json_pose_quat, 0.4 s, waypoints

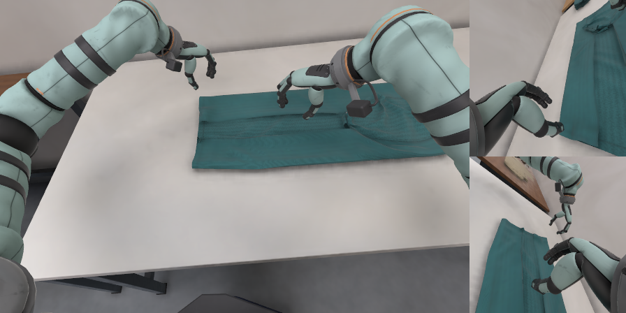R 550 36 941, 7 13 -99, 33 93 15, 40, tips 13 13 104, 17 65 105, 4 66 106. L 623 274 922, 6 -2 -100, -91 41 -6, 40, tips 13 -13 104, 18 -65 105, 4 -66 105. Base. Head 18 42. Camera 191 27 1267, 53 23 -81, 30 -95 -7
{"right": {"position": [0.550, 0.036, 0.941], "rotation": [0.021, 0.171, 0.982, 0.072], "gripper": 0.040, "thumb": [0.013, 0.013, 0.104], "index": [0.017, 0.065, 0.105], "middle": [0.004, 0.066, 0.106]}, "left": {"position": [0.623, 0.274, 0.922], "rotation": [0.019, -0.544, 0.839, -0.023], "gripper": 0.040, "thumb": [0.013, -0.013, 0.104], "index": [0.018, -0.065, 0.105], "middle": [0.004, -0.066, 0.105]}, "base": [0.000, 0.000, 0.000], "head": [0.315, 0.733]}

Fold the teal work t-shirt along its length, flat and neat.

{"right": {"position": [0.498, 0.176, 0.908], "rotation": [0.004, -0.019, 0.999, 0.031]}, "left": {"position": [0.626, 0.295, 0.895], "rotation": [0.005, -0.387, 0.922, -0.009]}}
